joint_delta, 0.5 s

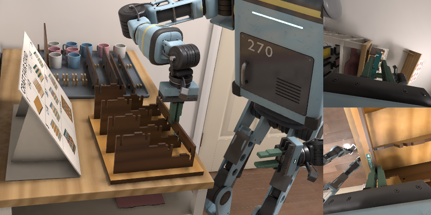R joints 89 37 -86 117 72 -90 18, 392 -132 86, 0 0 -100, 88 -48 0, 5. L joints 54 51 -116 122 -83 -77 25, 308 139 51, 90 -43 1, -1 1 100, 24. Torso joints 462. Base. Camera 1312 583 724, -68 -57 -46, -68 72 12

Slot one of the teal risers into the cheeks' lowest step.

R487498492492483511497495
